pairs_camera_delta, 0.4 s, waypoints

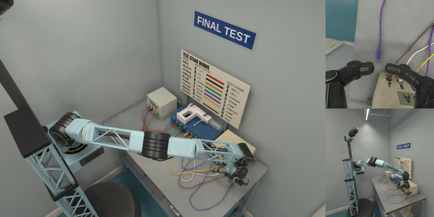R 414 417 1313, 6 69 72, -77 -42 47, 20, tips 0 -23 158, 30 124 157, 0 21 160, -30 125 157. Camera 1326, -4 -72 -69

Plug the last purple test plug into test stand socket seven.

position x=+1 y=+69 z=+63 rotation rx=-0.5 ry=+2.5 rz=+2.3 grip=+1 thumb thumb_x=+0 thumb_y=+0 thumb_z=+0 index index_x=+0 index_y=-1 index_z=+1 middle middle_x=+0 middle_y=+0 middle_z=+0 ring ring_x=+0 ring_y=+0 ring_z=+0
